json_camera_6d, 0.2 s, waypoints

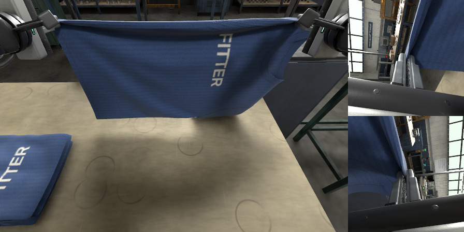R 324 -240 413, 0 -60 80, 0 -80 -60, 4. L -304 -235 410, 1 -60 80, 0 80 60, 3. Base. Head 0 49. Camera 1347, 0 -66 -75
{"right": {"position": [0.324, -0.240, 0.413], "rotation": [-1.000, -0.004, 0.001, 0.002, -0.798, -0.602], "gripper": 0.004}, "left": {"position": [-0.304, -0.235, 0.410], "rotation": [1.000, 0.007, -0.006, -0.002, 0.801, 0.599], "gripper": 0.003}, "base": [0.000, 0.000, 0.000], "head": [0.000, 0.850]}

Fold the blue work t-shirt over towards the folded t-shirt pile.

{"right": {"position": [0.323, -0.223, 0.414], "rotation": [-1.000, -0.003, 0.002, 0.002, -0.790, -0.613], "gripper": 0.002}, "left": {"position": [-0.304, -0.218, 0.412], "rotation": [1.000, -0.001, -0.005, 0.004, 0.788, 0.616], "gripper": 0.001}, "base": [0.000, 0.000, 0.000], "head": [0.000, 0.850]}
